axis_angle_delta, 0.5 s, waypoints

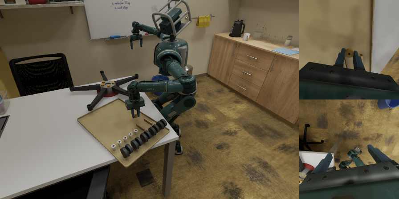R 368 -401 232, 1 0 -100, -70 -72 -1, 110. L 249 480 53, 0 -1 -100, -88 -48 0, 25. Base. Camera 84 1297 733, 8 -83 -56, -100 -9 -1

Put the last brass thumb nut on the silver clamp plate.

right position: 0.0 0.0 0.0
left position: 8.5 -12.2 2.9; rotation: 0.00 0.01 1.00 49.5; gripper: 2.0
base: 0.0 0.0 0.0
